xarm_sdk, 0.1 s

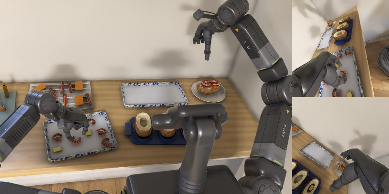R 560 -201 1227, 0 0 -100, 100 0 0, 96, tips 15 -12 123, 21 106 124, 4 106 125, -13 107 122, -28 104 102. L 442 263 936, -3 -2 -100, -47 88 0, 23, tips 15 -21 125, 15 -73 125, 6 -43 74, -10 -40 66, -21 -39 60. Base. Camera -291 246 1732, 74 -23 -63, -20 -97 11
right.set_servo_cartesian([559.7, -200.9, 1227.0, -179.8, 0.0, 90.0])
right.set_gripper_position(850)
right.move_thumb(14.9, -12.0, 123.1)
right.move_index(21.1, 105.6, 124.2)
right.move_middle(3.9, 106.3, 125.3)
right.move_ring(-12.5, 106.7, 121.6)
right.move_little(-28.1, 104.4, 102.2)
left.set_servo_cartesian([442.1, 263.3, 935.8, -179.9, -2.2, -152.1])
left.set_gripper_position(200)
left.move_thumb(15.3, -20.6, 124.7)
left.move_index(15.1, -73.1, 125.3)
left.move_middle(6.2, -43.3, 74.1)
left.move_ring(-9.6, -40.0, 65.6)
left.move_little(-21.5, -39.0, 59.5)
base.move(0.0, 0.0, 0.0)

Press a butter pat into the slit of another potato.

right.set_servo_cartesian([559.7, -200.5, 1226.9, -179.8, 0.0, 90.0])
left.set_servo_cartesian([437.4, 315.7, 926.5, -180.2, -0.8, -159.1])
left.set_gripper_position(198)
left.move_thumb(15.2, -20.8, 124.7)
left.move_index(15.0, -72.7, 125.2)
left.move_middle(6.1, -43.4, 74.3)
left.move_ring(-9.9, -40.1, 65.3)
left.move_little(-21.3, -39.0, 59.6)
base.move(0.1, 0.1, 0.0)
